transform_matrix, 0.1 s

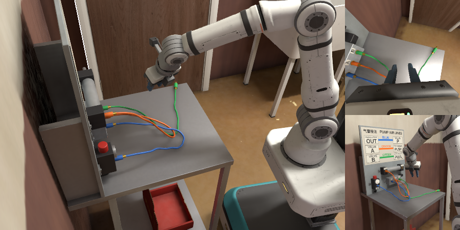R 581 -212 142, 23 -43 -88, -88 -48 1, 30. Camera 696 663 840, -15 -71 -69, -98 19 1
matrix: 0.422 -0.878 0.225 0.581 -0.768 -0.478 -0.427 -0.212 0.482 0.007 -0.876 0.142; gripper: 0.030

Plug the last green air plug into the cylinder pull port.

matrix: 0.211 -0.972 0.102 0.552 -0.847 -0.234 -0.476 -0.243 0.487 0.014 -0.873 0.126
